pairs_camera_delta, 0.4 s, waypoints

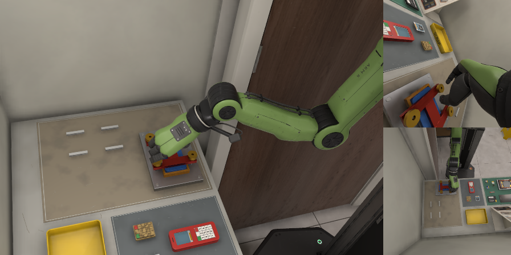R -73 67 1008, -38 35 86, -76 42 -50, 21, tips 15 22 124, 15 72 126, 6 44 74, -10 40 66. Base. Camera 1706, 11 -66 -74

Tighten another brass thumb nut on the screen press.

position x=-11 y=+17 z=+14 rotation rx=+2.5 ry=-2.6 rz=-0.9 grip=-2 thumb thumb_x=+0 thumb_y=+1 thumb_z=+0 index index_x=+0 index_y=-1 index_z=+0 middle middle_x=+0 middle_y=+0 middle_z=+1 ring ring_x=+0 ring_y=+0 ring_z=+1 | base forward=+0 left=+0 turn_left=+0.0
